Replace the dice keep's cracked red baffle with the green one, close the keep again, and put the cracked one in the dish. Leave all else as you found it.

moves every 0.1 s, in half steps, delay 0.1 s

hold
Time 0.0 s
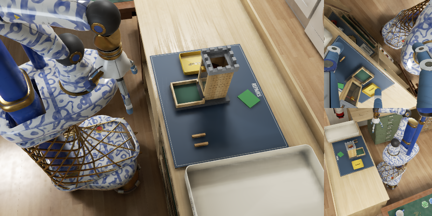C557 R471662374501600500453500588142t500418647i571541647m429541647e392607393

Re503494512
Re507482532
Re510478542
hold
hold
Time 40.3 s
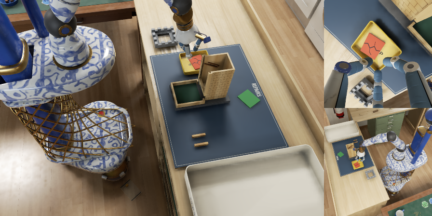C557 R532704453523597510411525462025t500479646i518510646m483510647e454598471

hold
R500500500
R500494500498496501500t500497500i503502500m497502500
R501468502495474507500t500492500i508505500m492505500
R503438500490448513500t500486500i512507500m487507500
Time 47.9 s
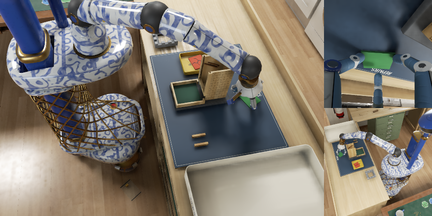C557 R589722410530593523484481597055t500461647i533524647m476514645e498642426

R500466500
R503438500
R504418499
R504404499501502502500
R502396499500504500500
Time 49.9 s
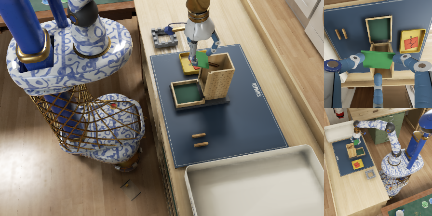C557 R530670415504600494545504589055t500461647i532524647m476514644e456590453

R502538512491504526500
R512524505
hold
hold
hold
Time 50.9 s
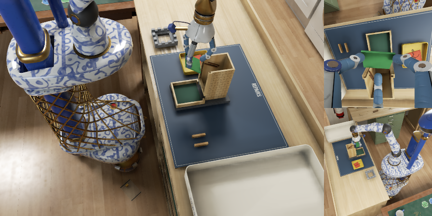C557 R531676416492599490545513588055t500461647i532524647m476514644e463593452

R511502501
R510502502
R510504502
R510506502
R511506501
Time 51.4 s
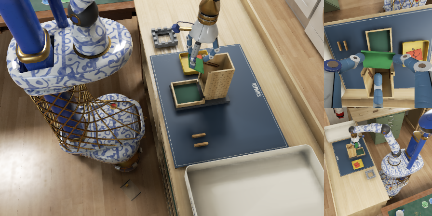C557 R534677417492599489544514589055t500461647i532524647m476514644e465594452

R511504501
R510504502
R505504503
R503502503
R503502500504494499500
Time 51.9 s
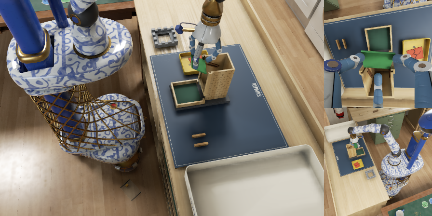C557 R536678417492599489545514588055t500461647i532524647m476514644e467595451

R506502498508484501500
R506502495513480502500
R506502495513480502500
R507504496508484501500
R510506499506490500500
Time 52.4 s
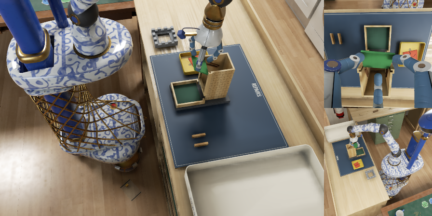C557 R537679416492600496531506595055t500461647i532524647m476514644e469597448

R510506502503494500500
R510506499503496500500
R507508499503494500500
R507508499503496503500
R504508499501498507500
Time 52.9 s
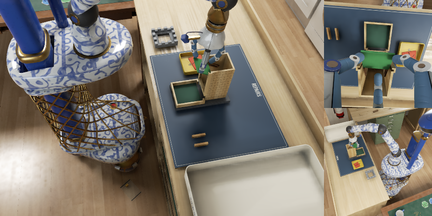C557 R540681416491600498526504596055t500460647i531524647m476514644e472599446

R503508500501498510500
R503506500499498508500
R504506502
R507506502
R508504501
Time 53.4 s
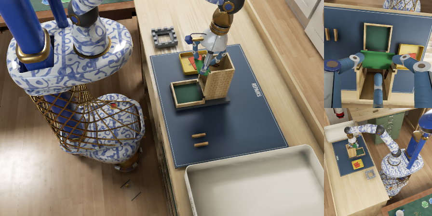C557 R541683416485599498525506597055t500460647i531524646m476514644e476602445

R510504502500500497500
R510506502
R507506502502502496500
hold
R501500502
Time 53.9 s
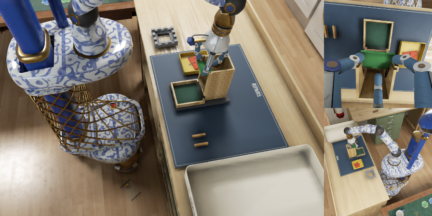C557 R543684417487599499526505597055t500460647i531524646m476514644e476602445

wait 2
R501500502i492492498
Rt500506498i495493498m497502500
Rt500500499i501497499m490505501
Rt500496500i506500500m486508502
R500500500t500495500i508500500m488507502
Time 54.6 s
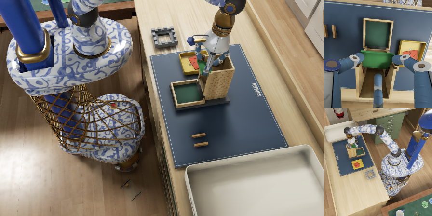C557 R543684417488599499525505597060t500459646i532523646m471517645e476603445

R496498498i507500500
R474486493500502494500i504500500
R446474488501504486500
R416476481504510473500
R405490478506512466500
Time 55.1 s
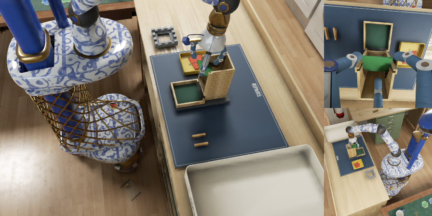C557 R536681415494600499528502596074t500455646i539523646m462522647e464595447

R419508482505510475500
R447522490502504487500
R478520495
R493508498
hold
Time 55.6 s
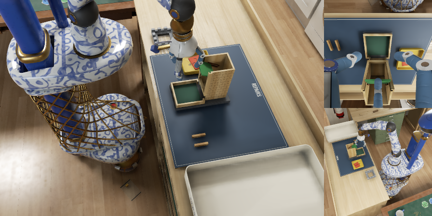C557 R522683412510599502533494594074t500455646i539523646m462522647e452589451

hold
R517510501
R531518505
R541524508
R538522507499502498500
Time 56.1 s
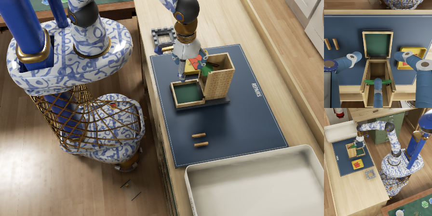C557 R527687413509600502533495594074t500455646i539523646m462522647e456591449

R531516505499502498500
R519512505
R510506502
hold
Rm499500500
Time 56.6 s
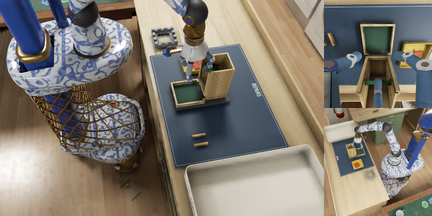C557 R531689414510599502534495594073t500455646i539523646m462522647e460593447

hold
Rm498501500 B499500500
B493500500
B482500500
B469500500
B457500500
Rm501500500 B447500500
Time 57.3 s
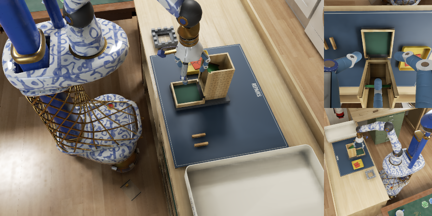C557 R523689412510599502534495594075t500455646i539523646m461523647e449593445

B439500501
B434500501
B433500500
B435500500
B439500500
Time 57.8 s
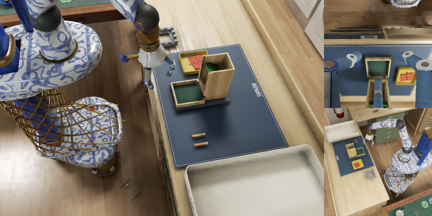C557 R491689406510599502533495594074t500455646i539523646m461523647e416593439

B446499500
B455500500
B467500500
B480500500
hold
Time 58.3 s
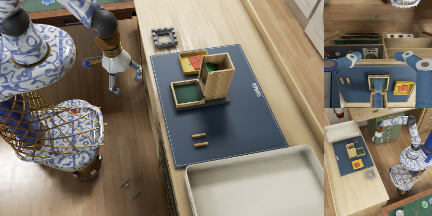C557 R467689402510599502533495594074t500455646i539523646m461523647e395593435

hold
hold
hold
hold
hold
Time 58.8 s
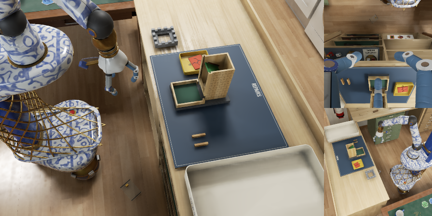C557 R467689401510599502533495594074t500455646i539523646m461523647e395593435

R487526488501516502500t500501500i499499500m501499500
R474556472501532504500t500506500i494497500m506496500
R462584458501546504500t500512500i490494500m510494500
R460602455501552504500t500512500i490494500m510494500
R462618461501548504500t500512500i490494500m510494500
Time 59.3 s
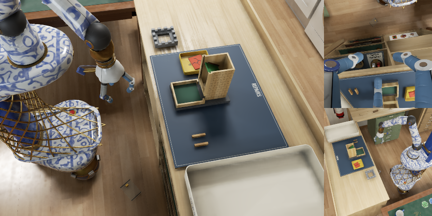C557 R461702395508600501555495583059t500463646i533519646m468519647e399596430

R473626471501540504500t500503499i496498499m504497499
R482632481501532504500t500512496i484491494m516490494
R491634489500526503500t500503500i497498500m503498500
R495636494500524503500t500506499i493496498m508496498
R496638495498522501500t500514495i484491493m517491492
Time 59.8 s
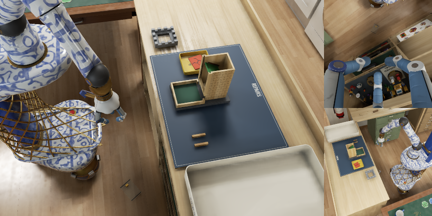C557 R456736389504600500579497561031t500475645i520512644m480511645e415611419

R497638497498520501500t500498502i503502502m496502502
R497638497498520501500
R497636497498520501500t500490504
R497636497500520500500
R497638497500522500500
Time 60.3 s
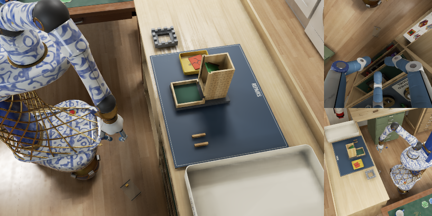C557 R454772388502600500589499545036t500474647i522513646m478513647e429638409

R497638497500522500500
R497632497498520501500
R499620496498518501500
R500594497500514500500
R500564500500508500500
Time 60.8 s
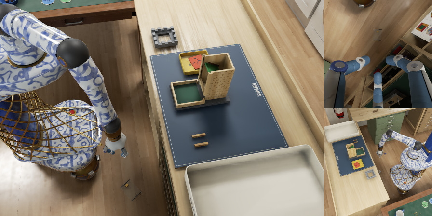C557 R453806387499600500596501528038t500473647i523514646m476513647e433668405

R500532500500504500500
hold
hold
hold
hold
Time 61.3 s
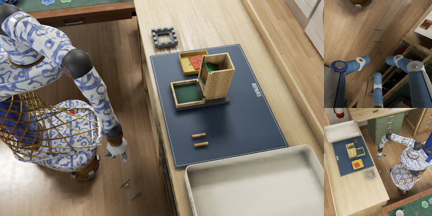C557 R453812387499600500597501525038t500473647i523514646m476513647e433672406

R501500502
R501504502
R500508500e503510503
R500514500e501514502
R500522500e500522500
R500530500e500530500
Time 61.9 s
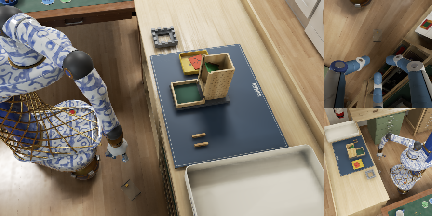C557 R453815387500600500597500526038t500473647i523514646m476513647e434675406

R500536500e500536500
R500542500e500542500
R500546500e500546500
R500552500e500552500
R500558500e500558500
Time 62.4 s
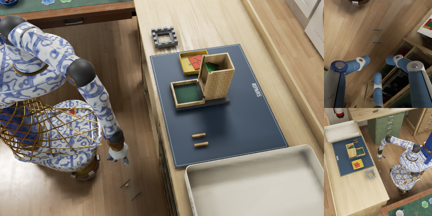C557 R453826387499600500597501526038t500473647i523514646m476513647e434687406

R500556500e500556500
R500552500e500552500
R500546500e500546500
R500548500e500548500
R500546500e500546500
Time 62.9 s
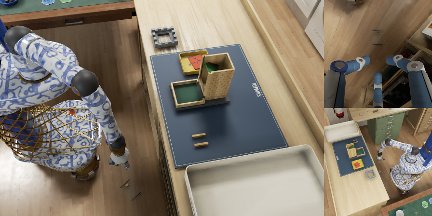C557 R453840387499600500597501526038t500473647i523514646m476513647e434701406

R500546500e500546500
R500546500e500546500
R500548500e500548500
R500548500e500548500
R500548500e500548500
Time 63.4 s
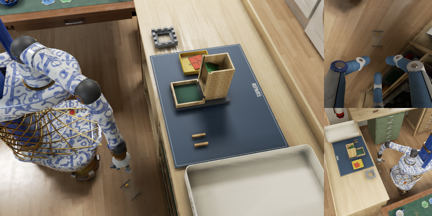C557 R453853387499600500597501526038t500473647i523514646m476513647e434713406

R500548500e500548500
R500544500e500544500
R500546500e500546500
R500548500e500548500
R500548500e500548500
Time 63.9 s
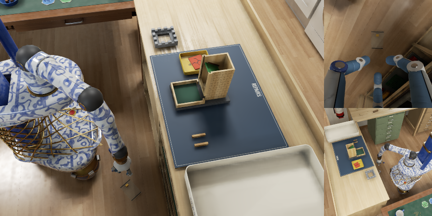C557 R453865387499600500597501526038t500473647i523514646m476513647e434726406

R500544500e500544500
R500546500e500544500
R500548500e500546500
R500548500e500548500
R500546500e500546500
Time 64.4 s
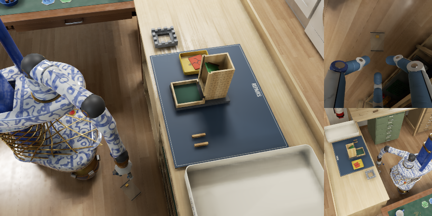C557 R453877387499600500597501526038t500473647i523514646m476513647e434738406

R500548500e500548500
R500548500e500546500
R500548500e500546500
R500546500e500546500
R500546500e500546500
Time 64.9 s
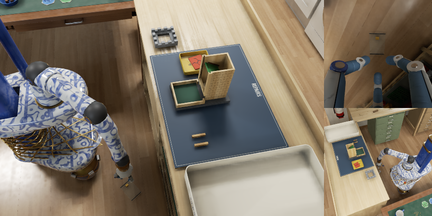C557 R453890387499600500597501526038t500473647i523514646m476513647e434751406

R500548500e500546500
R500548500e500548500
R500548500e500548500
R500548500e500546500
R500546500e500544500
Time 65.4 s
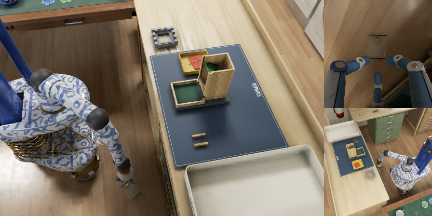C557 R453902387499600500597501526038t500473647i523514646m476513647e434763406

R500540500e500540500
R500532500e500532500
R500526500e503526500
R500520500
R500514500e500514500
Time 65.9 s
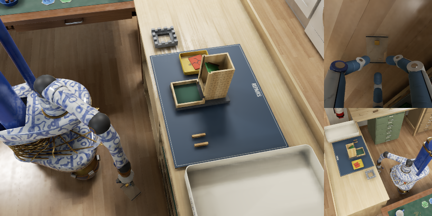C557 R453911387500600500597500526038t500473647i523514646m476513647e434771406

Re497506497
hold
hold
hold
R494528502
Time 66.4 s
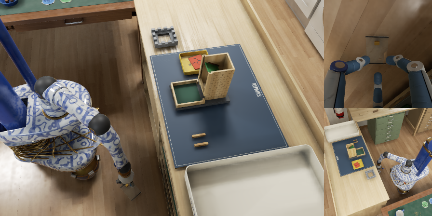C557 R453911387500600500597500526038t500473647i523514646m476513647e434772406

R491554505499502498500
R488570507
R488570507500504497500
R490562506
R491550505499502498500
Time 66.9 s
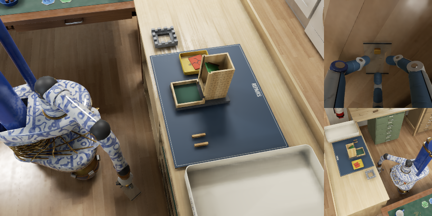C557 R451927389500600500597500523038t500473647i523514646m476513647e431787406

R494528502
hold
R500500500
hold
hold
R502516499
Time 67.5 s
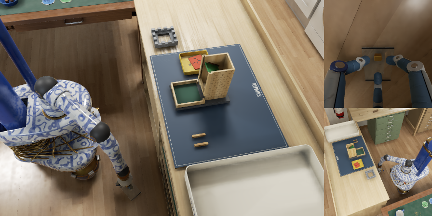C557 R450931389501600499597499523038t500473647i523514646m476513647e431791406

R502532499499500498500
R500538500
R500532500
R500520500
hold
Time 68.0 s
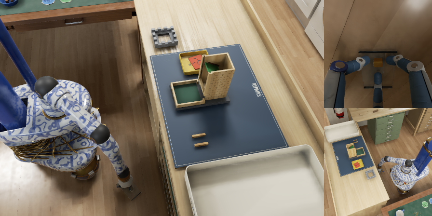C557 R450938389501600499597499523038t500473646i523514646m477513647e429799408

hold
Rt500502500i498499500m503499500
Rt500504500i496498500m505498500
hold
Rt500504500i496498500m504497500
Rt500504500i496498500m504497500
Rt500504500i496498500m504497500
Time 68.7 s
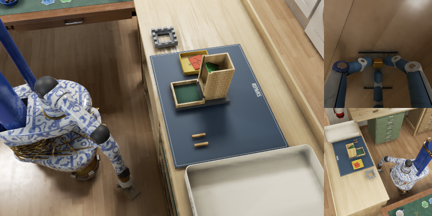C557 R450938389501600499597499523027t500478646i519511646m482510647e429799408

Rt500504500i496498500m504498500
Rt500504500i496498500m504498500
Rt500504500i496497500m504498500
Rt500499500i501500500m504498500
Rt500499500m504498500
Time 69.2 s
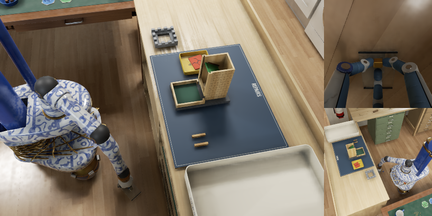C557 R450938389501600499597499523018t500482647i515509647m487507647e429799408

Rm504497500
Rm504498500
Rm504498500
Rm504498500
Rm504498500
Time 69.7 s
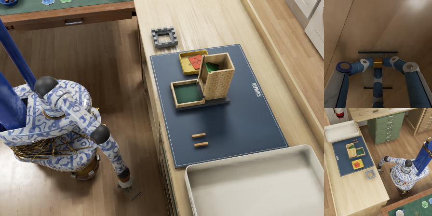C557 R450938389501600499597499523014t500481646i516510646m493504646e429799408

Rt500502499i497498499m503498498
Rt500508497i490494495m509495494
Rt500513494i483490491m515492489
Rt500514494i483490490m516491488
hold
Rt500512494
Ri484489490
hold
Rt500509495i487491492m512492491
Rt500507497i490492495m509494494
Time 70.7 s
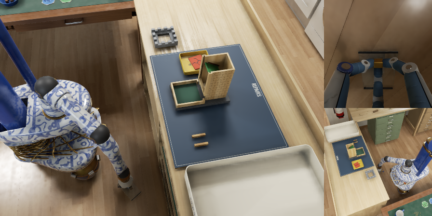C557 R450938389501600499597499523009t500484645i514509645m496503645e429799408

R501498502
R500492500e500492503
R500484500i490492494e500484503
R500476500e500476503
R500470500e500470500
R500462500t500509496e500462500
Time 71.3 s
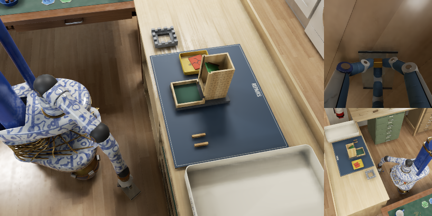C557 R450934389501600499597499523010t500483646i514509645m495502645e429794408

R500456500e500458500
R500452500e500452500
R500446500i489492493m510495493e502446499
R500444500t500511495i487491492m512494492e503442497
R500446500t500512494i486490491m514493490e503446497
